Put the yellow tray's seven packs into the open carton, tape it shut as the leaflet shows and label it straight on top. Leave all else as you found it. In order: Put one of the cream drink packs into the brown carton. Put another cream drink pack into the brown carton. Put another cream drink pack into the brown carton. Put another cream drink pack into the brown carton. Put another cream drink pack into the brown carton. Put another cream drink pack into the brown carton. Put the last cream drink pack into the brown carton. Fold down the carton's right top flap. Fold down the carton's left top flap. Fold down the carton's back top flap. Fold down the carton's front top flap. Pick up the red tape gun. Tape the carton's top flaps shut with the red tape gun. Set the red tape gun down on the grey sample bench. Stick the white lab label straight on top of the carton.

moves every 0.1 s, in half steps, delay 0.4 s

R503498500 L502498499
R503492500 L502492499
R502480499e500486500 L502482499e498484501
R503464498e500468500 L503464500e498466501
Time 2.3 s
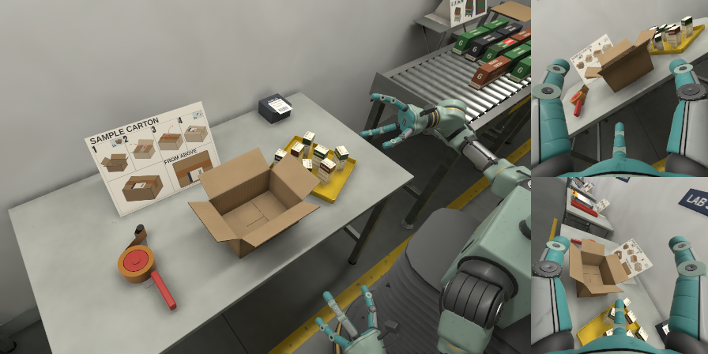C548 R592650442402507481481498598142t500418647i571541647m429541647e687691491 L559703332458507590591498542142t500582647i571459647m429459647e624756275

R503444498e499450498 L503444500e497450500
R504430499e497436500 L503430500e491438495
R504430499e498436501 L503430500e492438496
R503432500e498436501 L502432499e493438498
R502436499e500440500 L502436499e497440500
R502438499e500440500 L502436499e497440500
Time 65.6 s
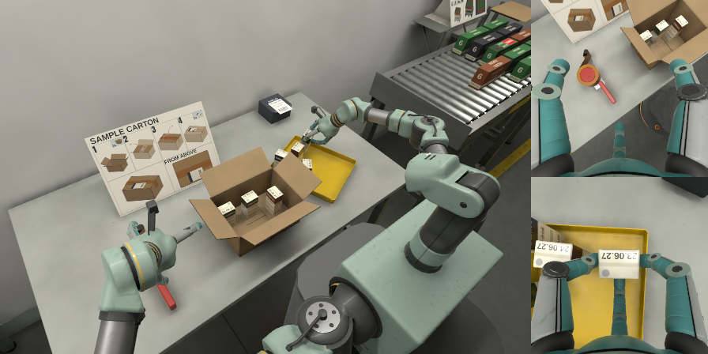C548 R564729518451584525577528558040t500463646i529518646m489507644e642663454 L456669350498577564585468541142t500582647i571459647m429459647e462651248

R496342488502486499500e489422499
R489350476500480497500i483483492e482420496
R471370446500474497500e482428496
R452396418499468496500e484446495
R438430394501464494500e483462498
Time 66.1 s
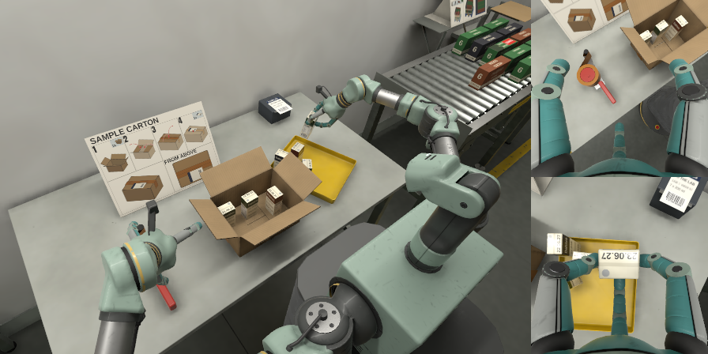C548 R565702518451583525575527560040t500463646i529518646m489506644e644650453 L456669350498577564585468541142t500582647i571459647m429459647e462651248

R427458380501462494500i483482492m509495495e482476499
R424480372501462494500e476482501
R421490369499462496500
R420494367499462496500
R420496367499462496500
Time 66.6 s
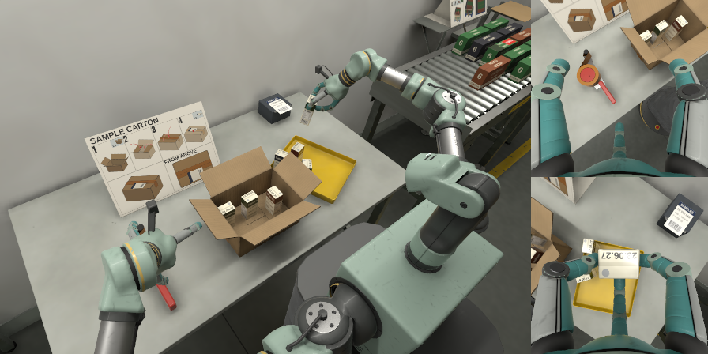C548 R557681505449585515564525573040t500463646i530518646m489506644e642639453 L456669350498577564585468541142t500582647i571459647m429459647e462651248

R420496367501462494500t500517495i483481492m508495496
R423496368501462494500
R423496368501462494500
R423496368499462496500t500516495i483481491m507496496
R420496367499462496500
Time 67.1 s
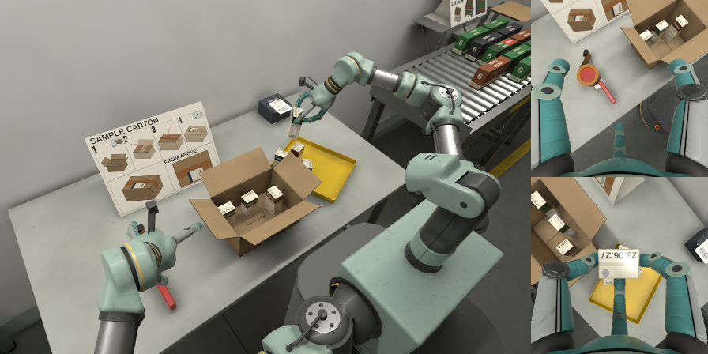C548 R542680481450587503545523586040t500463646i530518646m489506644e636636453 L456669350498577564585468541142t500582647i571459647m429459647e462651248

R420496367499462496500
R420498367499462496500m506496497
R421498369499462496500
R423502368500464497500e394488481
R422508370500466497500m505496497e389488474
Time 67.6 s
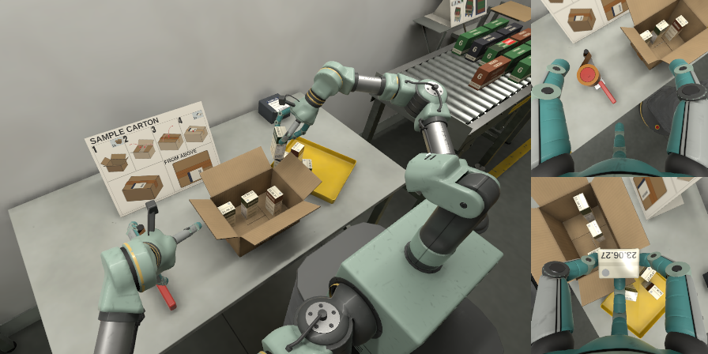C548 R524680453455589490521521596040t500463646i530517646m489506644e621634453 L456669350498577564585468541142t500582647i571459647m429459647e462651248

R424520372500468497500e390498472
R426532375500472497500
R433540385500476497500m504497498
R443544400500482497500
R456538423500486500500
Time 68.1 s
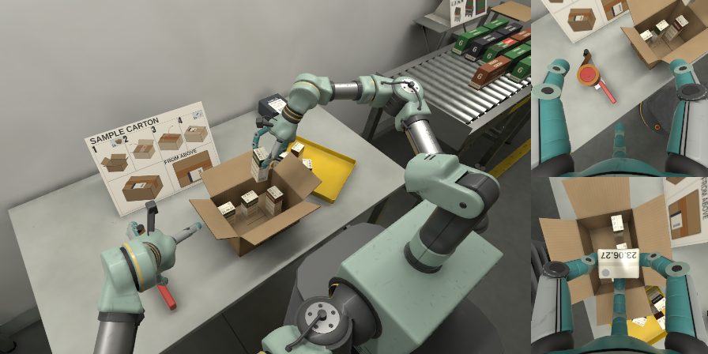C548 R510681430460590481500521598040t500463646i530517646m489506644e602631450 L456669350498577564585468541142t500582647i571459647m429459647e462651248

R470530445
R484518467
R494506482500498500500m503497499
hold
hold
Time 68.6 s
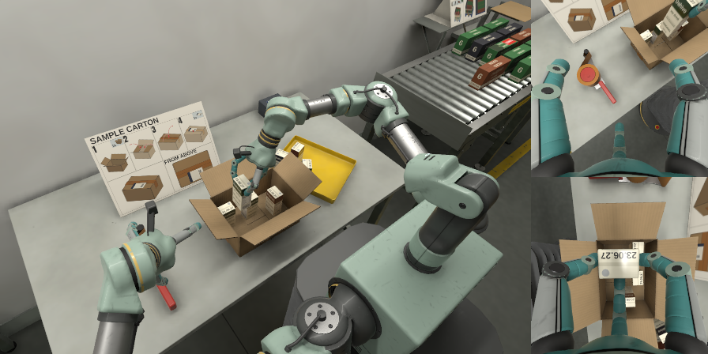C548 R498689411465591476487520597040t500463646i530517646m489506644e586635445 L455669350498577564585468541142t500582647i571459647m429459647e462651248

hold
hold
hold
hold
R506496501
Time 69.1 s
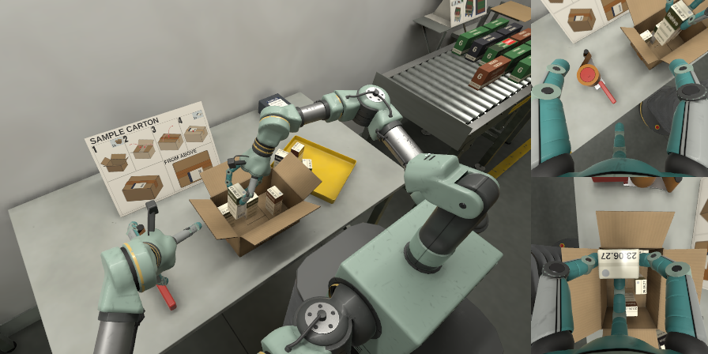C548 R496691408466591476486520597040t500463646i530517646m489506645e584635444 L456669350498577564585468541142t500582647i571459647m429459647e462651248

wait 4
R504514499
R504536499
R503568500498500501500
R503592500
R501610502
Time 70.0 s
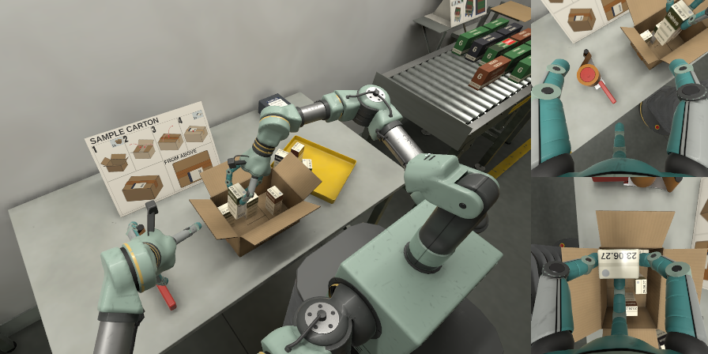C548 R496691408466591476486520597040t500463646i530517646m489506645e584635444 L456669350498577564585468541142t500582647i571459647m429459647e462651248

R503620500
R503622500
R503616500
R503600500
R503582500
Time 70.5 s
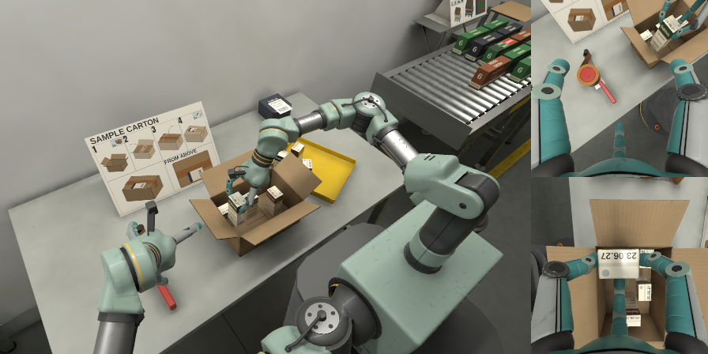C548 R496706408466591475486521597040t500463646i530517646m489506645e583646445 L456669350498577564585468541142t500582647i571459647m429459647e462651248

R503562500
R504550499t501513496i486485493m502498498
R503530498t500504499i495495499m501499500
R503516498t500499500i501500500m499500500
Rt500498500i502501500m498501500
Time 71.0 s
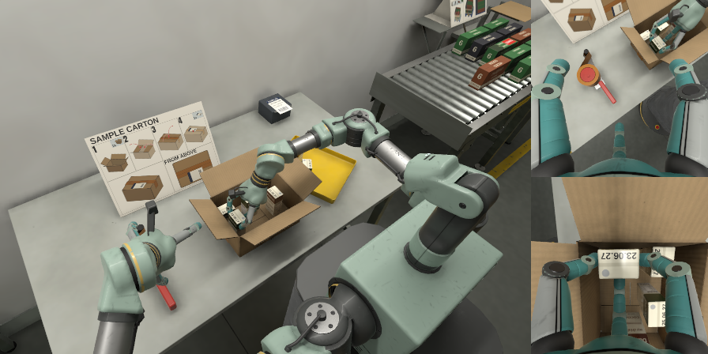C548 R496726408466591475486521597040t500463646i530517646m489506645e582659445 L456669350498577564585468541142t500582647i571459647m429459647e462651248

Rt500497500i503501500m497502500
Rt500496500i504502500m496503500
Rt500492500i508504500m485509501
Rt500494500i509505499m479512501
Rt500499500i508505499m481511501
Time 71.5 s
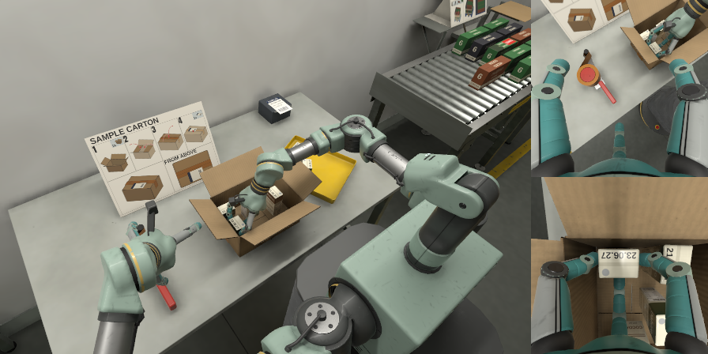C548 R496732408465590475486521597044t500461646i532519647m488507645e582661445 L456669350498577564585468541142t500582647i571459647m429459647e462651248

Ri506503500
R504498499i501501500
Ri498499500
Ri497499500
hold
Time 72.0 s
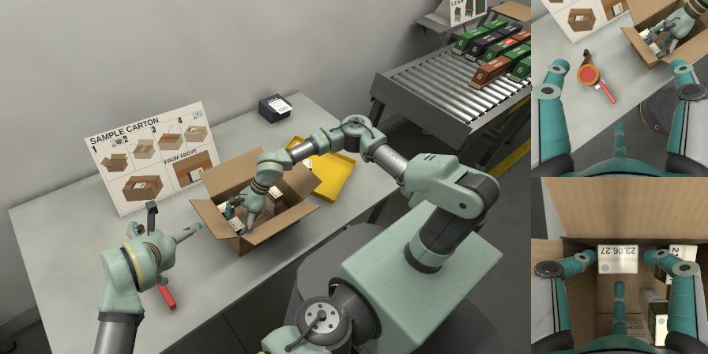C548 R496732408465590475486521597071t500455646i541523646m467519646e582662445 L456669350498577564585468541142t500582647i571459647m429459647e462651248

Ri498499501
Rt500500501
hold
R503494500
R503480500
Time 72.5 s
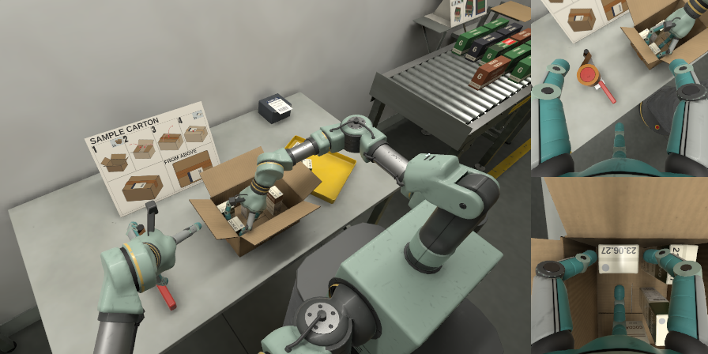C548 R496732408465590475486521597071t500456646i540523646m464520646e582662445 L456669350498577564585468541142t500582647i571459647m429459647e462651248

R503460500t500500499i500501500
R503428500t500502499
R503398500
R502372499t500502500i499499500
R507356502i498499499
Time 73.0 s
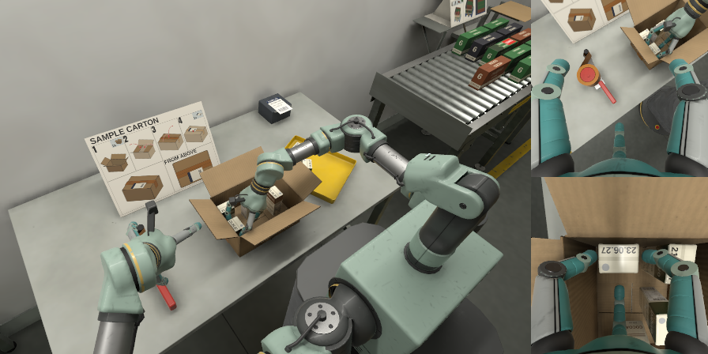C548 R496731408465591475486521597070t500456647i539522647m464520646e582660445 L456669350498577564585468541142t500582647i571459647m429459647e462651248

R523356520500506500500
R546370543498512501500t500495500i503501500m495503500
R572402573498520501500
R592434596497526502500
R604464609498530504500
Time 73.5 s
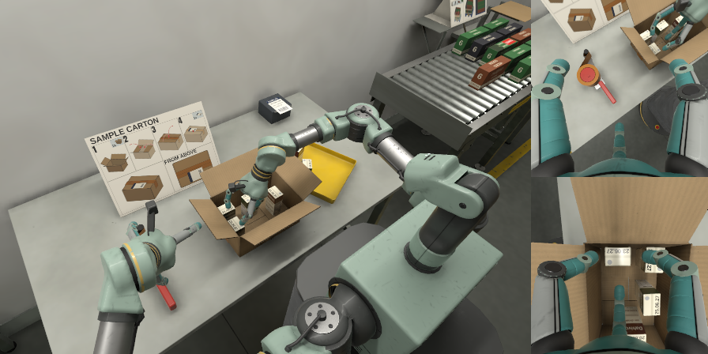C548 R496711409465590475486521597068t500458646i537522646m464520646e584646446 L456669350498577564585468541142t500582647i571459647m429459647e462651248

R611482614498532504500
R612494616498532504500
R612496616498532504500
R612498616500532503500
R612498616500532503500
